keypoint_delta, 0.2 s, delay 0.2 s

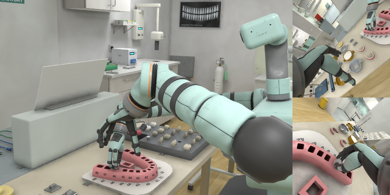R -97 495 1030, 0 100 -3, -38 -2 -92, 14, tips 12 25 104, 20 50 105, 5 52 104. L -57 290 703, 0 100 0, 86 0 -52, 81, tips 13 10 103, 18 -89 104, 3 -90 105. Base. Camera 556, 1 23 97, 100 -2 0

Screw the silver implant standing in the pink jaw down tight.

R503501502506499475495500522t505537481i496482492m499485492 L502499503499500499499500499 B500500500
